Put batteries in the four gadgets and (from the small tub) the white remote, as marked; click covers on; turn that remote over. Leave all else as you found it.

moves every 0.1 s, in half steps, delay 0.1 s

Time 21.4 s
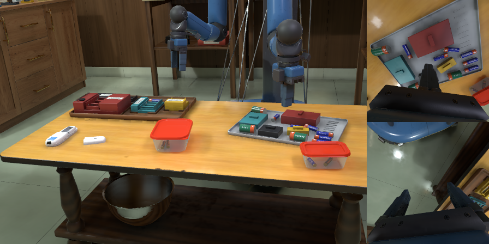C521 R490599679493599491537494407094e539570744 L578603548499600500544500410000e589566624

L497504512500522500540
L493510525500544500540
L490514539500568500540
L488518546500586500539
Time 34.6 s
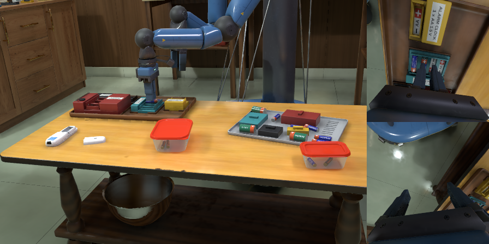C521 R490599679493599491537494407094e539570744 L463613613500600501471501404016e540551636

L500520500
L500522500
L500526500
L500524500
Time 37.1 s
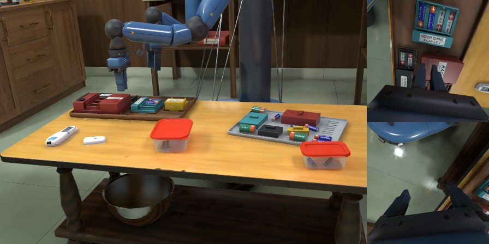C521 R454599690493599491536494407094e503570754 L427602624500600500471500404016e504551647

B528473499
B522478499
B515485500
B508492500
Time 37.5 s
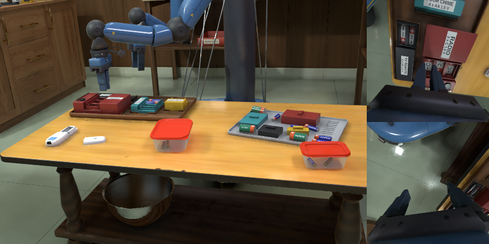C521 R440599694493599491536494407094e490570758 L413602628500600500471500404016e490551650

hold
hold
hold
hold
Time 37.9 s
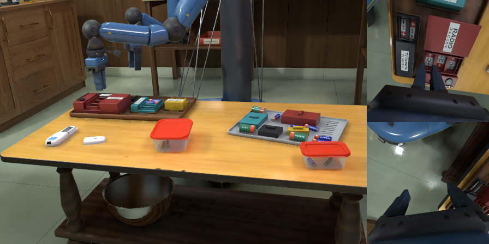C521 R440598694493599491536494407094e489570758 L413602628500600500471500404016e489551651

hold
L526500486500486500500 B500500500
L559502472500472500500
L586504457500460500500
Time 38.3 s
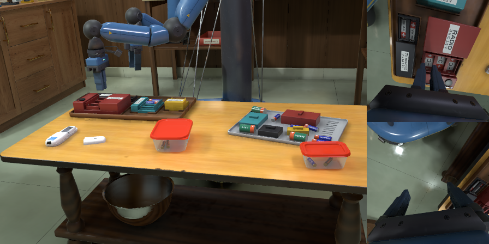C521 R440599694493599491536494407094e489570758 L419602625500600500481500402016e494554650

L603504449500452500500
L612504445500446500500
L612504445501446498500
L612504443501446498500
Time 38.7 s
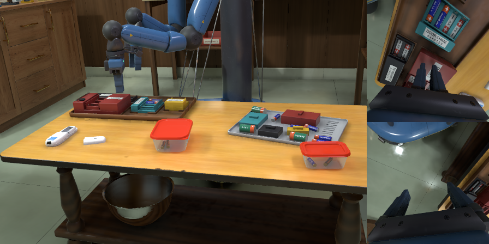C521 R440599694493599491536494407094e489570758 L442603613499600500519501402016e511563650

L612506443501446498500
L614506445501446498500
L612504445498446499500
L612506443498446499500
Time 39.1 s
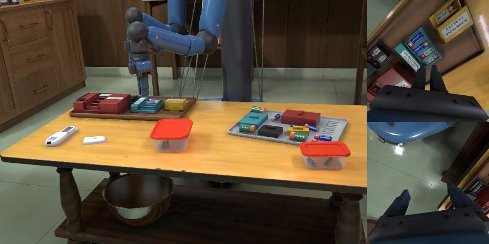C521 R440599694493599491536494407094e489570758 L464604603499600501553501415016e525567651

L612506443501446498500
L612506443501446498500
L612506443499446498500
L612506443499446498500
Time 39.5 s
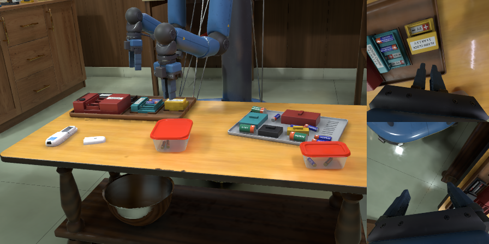C521 R440599694493599491536494407094e489570758 L492605589499600500585501448016e534569653

L612504443501446498500
L612504443501446498500
L612506443499446498500
L613506441499446498500
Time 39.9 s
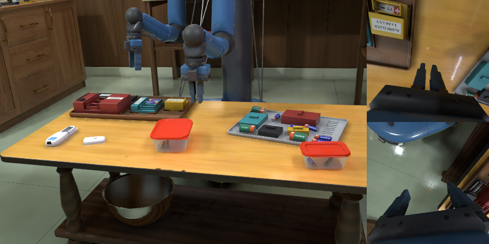C521 R440599694493599491536494407094e489570758 L516607576499600501599501486016e538569650

L613504441498446499500
L613504441500446500500
L613504441501446498500
L613504441499446498500
